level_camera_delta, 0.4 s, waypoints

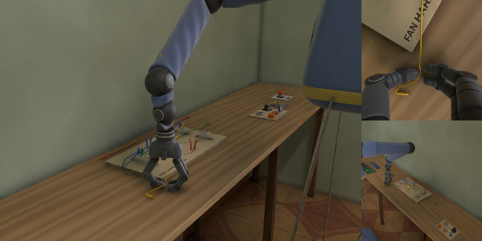R -50 599 1127, 1 100 0, 100 -1 -9, 10, tips 0 -17 158, 15 15 160, -15 14 160. Base. Camera 604, 0 31 95, 100 0 0

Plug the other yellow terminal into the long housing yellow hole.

R500499500500500500524t500487500i500511501m500511501 B500500500
